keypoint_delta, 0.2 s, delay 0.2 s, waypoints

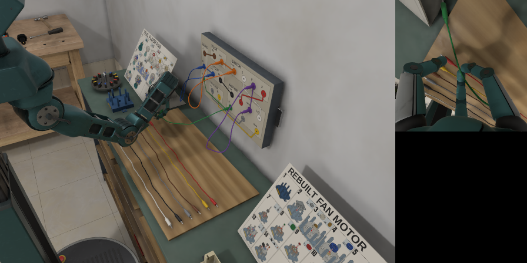R -163 845 1143, -6 99 9, 64 11 -76, 22, tips 0 -41 153, 7 4 152, -7 4 152. Base. Camera 1766, 1 63 77, 100 -2 0

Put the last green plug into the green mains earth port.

R517491468496494517484499520t500500500i498499499m502499499 B500500500
